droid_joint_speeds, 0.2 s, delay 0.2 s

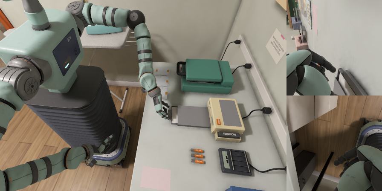R joints 1 87 -50 125 14 1 -146, 312 -256 26, 61 79 -5, -8 0 -100, 48, tips 13 -2 104, 13 81 105, 6 37 62. L joints 99 19 -117 81 21 -29 56, 561 -77 39, 66 8 -75, -3 100 8, 38, tips 12 -5 105, 13 -74 106, 5 -37 61. Torso joints 226. Camera 552 -537 719, -15 63 -76, 99 15 -7

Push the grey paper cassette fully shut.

[0.00, 0.00, 0.00, -0.01, 0.00, 0.01, 0.00, 0.41, 0.000, 0.000, 0.000, 0.000, 0.000, 0.000, 0.000, 0.000, 0.000, 0.13, 0.55, 0.05, 0.95, 0.09, -0.41, 0.08, 0.45, 0.000, 0.000, 0.000, 0.000, 0.000, 0.000, 0.000, 0.000, 0.000, 0.000]
